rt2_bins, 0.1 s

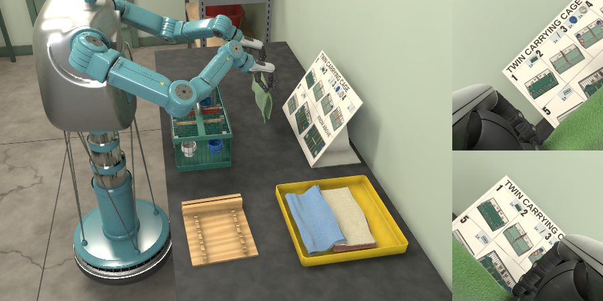R 649 -97 1020, 24 0 -97, 97 4 24, 0, tips 15 36 124, 21 51 126, 6 49 126. L 649 99 1020, 24 -1 -97, -97 3 -24, 0, tips 16 -37 125, 22 -51 126, 5 -50 125. Base. Camera 280 -1550 1855, 11 79 -60, 99 -15 -1

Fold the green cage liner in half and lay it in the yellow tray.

0 128 128 128 128 128 128 255 128 128 128 128 128 128 128 128 128 128 128 128 128 128 128 255 128 128 128 128 128 128 128 128 128 128 102 128
